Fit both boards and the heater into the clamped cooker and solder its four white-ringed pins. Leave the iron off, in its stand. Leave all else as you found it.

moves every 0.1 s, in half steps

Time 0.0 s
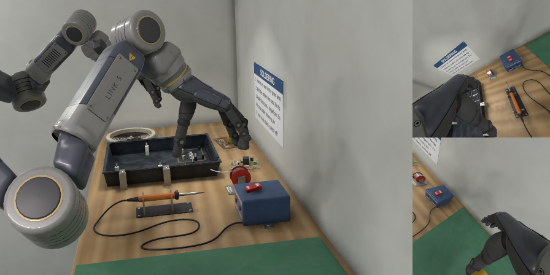C517 R499568467500600500593500536096t515488623i521606624m504606625r487607622l472604602e446566404 L452572566500600500407500464096t515512623i521394624m504394625r487393622l472396602e373564593

R498498499 L498498499
hold
Li501500500r500511501l500502501
Li502500500m501500500r500542494l502524507
Lm502500500r502564467l506554496
Li502500500r503552448l507562468
Lr502523455l504538454
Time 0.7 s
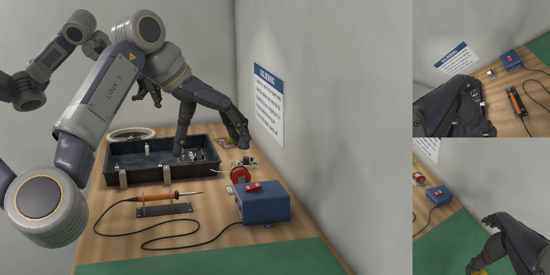C517 R500568467500600500593500536096t515488623i521606624m504606625r487607622l472604602e446566404 L452572566500600500407500464096t515512623i523394624m506394625r489457592l477449598e373564593

Lr501503475l502512462
Ll500500484
Lr500500498l501500495
Lr500500498
Ri501500500r500489501l500498501 Lr500500499
Ri502500500m501500500r500458494l502476507 Ll500500499
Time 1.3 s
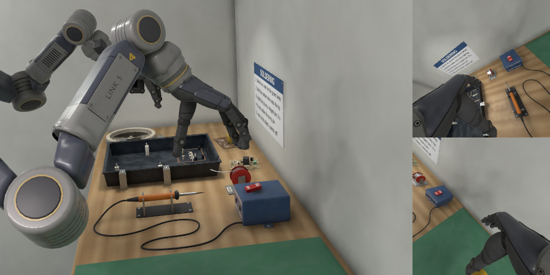C517 R500568467500600500593500536096t515488623i521606624m504606625r487604622l472604603e446566404 L452572566500600500407500464096t515512623i524395624m506394625r490460566l479461560e373564593

Rm502500500r502436467l506446496
Rm502500500r503448447l507438468
Ri501500500r502476456l504462454
Rl502488462
Rl500500484
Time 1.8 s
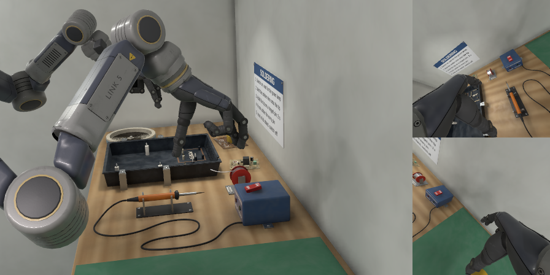C517 R500568467500600500593500536096t515488623i524605624m506606625r490540571l478539565e446566404 L452572566500600500407500464096t515512623i524395624m506394625r490460566l479461560e373564593

Rt500501500i500499500m500499500r500501495l501500494 Lt500499500i500501500m500501500
R495512495t500509501i500488501m500491500 L487506503t500491501i500512501m500509500
R488530489t500511501i500485501m500488500 L471514507t500489501i500515501m500512500
R482554481t500515501i500487500m500488500r500500499 L453526515t500486501i500513500m500512500
R478576474t500512500i500489500m500488500 L434536522t500488500i500512500m500512500
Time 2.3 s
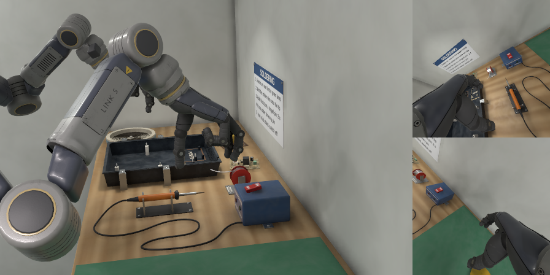C517 R498574464500600500593500536079t515499624i524591625m506595625r490540566l479539559e442571402 L447575568500600500407500464079t515501624i524409625m506405625r490460566l479461560e367568593

R477590469t500513500i500488500m500488500 L423542525t500488500i500512500m500512500
R475592469t500513500i500487500m500488500e431564480 L421544527t500487500i500513500m500512500e408548486
R478576474t500513500i500488500m500488500e440548484 L423544525t500487500i500512500m500512500e407546478
R486552482t500511500i500489500m500488500 L423544525t500489500i500505500m500512500e408546466
R492530492t500509500i500495500m500489500 L425542526t500491500i500505500m500507500
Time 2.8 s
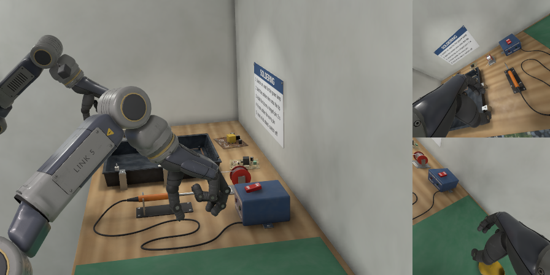C517 R493596457500600500593500536042t515518624i524573625m506576625r490540566l479539559e426586397 L426587575500600500407500464042t515482624i524426625m506424625r490460566l479461560e341582587

R495512497t500502500i500496500m500495500 L425544526t500498500i500503500m500505500
Rt500503500i500499500m500497500 L423544525t500497500m500503500
Ri500498500 L423542527t500497499i500502499m500503499
Rt501510498i500495499m500494498r500500498l500501499 L434536522t501489498i499506499m500506498r500500497l500499498e436526430
Rt500503499i500498499m500498499r500500499l500501500 L455526515t500497500i500502500m500502500r500500499l500499500
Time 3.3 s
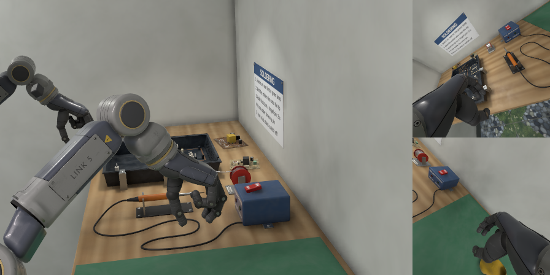C517 R492597457500600500593500536029t515525624i524568625m506569625r490540566l479539559e424587397 L406599582500600500407500464029t515475624i524431625m506431624r490460566l479461559e319594567

Rt500499500i500501500m501500500l500500501 L475514510t500493499i500504500m500504500r500500498l500499498
Rr500500501 L489504503t499505501i500497501m501497501r500500502l501500501
Rm500502501
hold
hold
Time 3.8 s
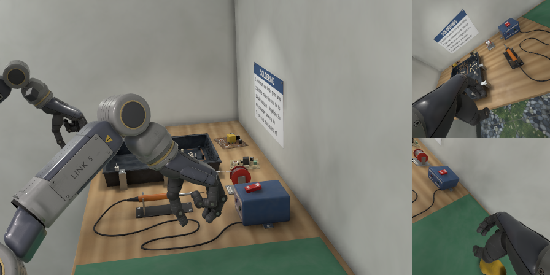C517 R492597457500600500593500536030t515524624i524569625m506569625r490540566l479539560e424587397 L403601583500600500407500464031t515476624i523430626m507430625r490460566l479461560e316594563

hold
hold
R497498497 L496500499
hold
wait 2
L498498499e516514488
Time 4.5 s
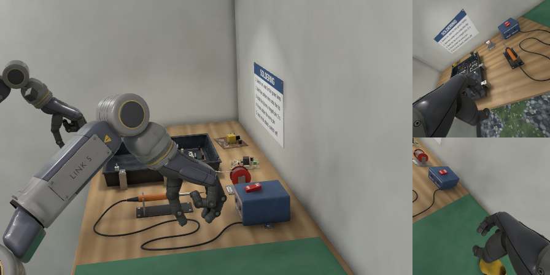C517 R492597457500600500593500536030t515524624i524569625m506569625r490540566l479539560e424587397 L403601583500600500407500464032t515476624i523430626m507430625r490460566l479461560e316594563

Le537532468
Le550540457
Le553538456
Le552530460
Le549524463
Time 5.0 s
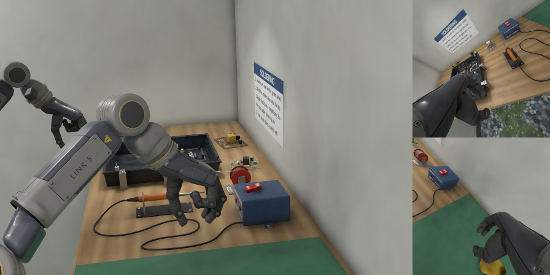C517 R492597457500600500593500536030t515524624i524569625m506569625r490540566l479539560e424587397 L403601583500600500407500464032t515476624i523430626m507430625r490460566l479461560e329604552

Le543518468
Le540514473
Le535512476
Le530508479
Le528506480
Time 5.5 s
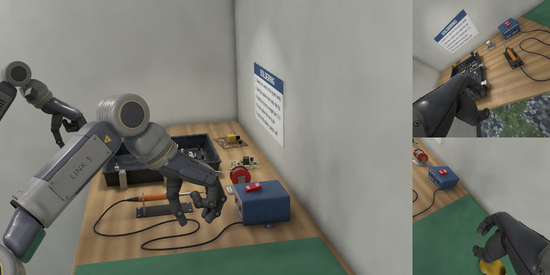C517 R492597457500600500593500536030t515524624i524569625m506569625r490540566l479539560e424587397 L403601583500600500407500464032t515476624i523430626m507430625r490460566l479461560e339607545

Le525506484
hold
hold
hold
B501502500
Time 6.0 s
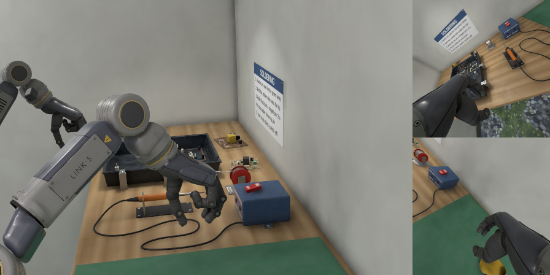C517 R492597457500600500593500536030t515524624i524569625m506569625r490540566l479539560e424587397 L403601583500600500407500464032t515476624i523430626m507430625r490460566l479461560e342608543

B502506498
B505513497
B508521495
B510529494
B512535492
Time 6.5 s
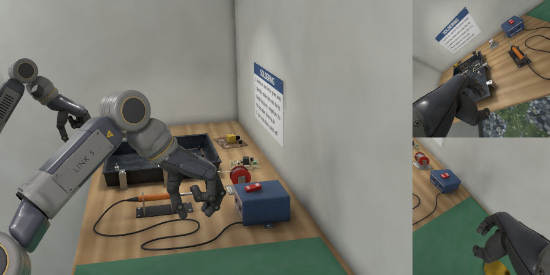C517 R492597465500600500594500534030t515524624i524569625m506569625r490540566l479539560e423587406 L405601593500600500406500466032t515476624i523430626m507430625r490460566l479461560e343608552

B515541491
B517546489
B519551488
B520555487
B522558486
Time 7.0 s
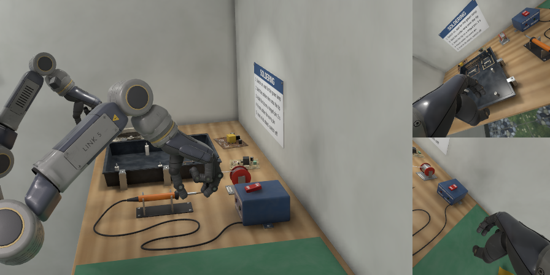C517 R491597488500600500595500530030t515524624i524569625m506569625r490540566l479539560e420587430 L410601620500600500405500470032t515476624i523430626m507430625r490460566l479461560e346608580

B523561486
B524564485
B524566485
B524567485
B525566485
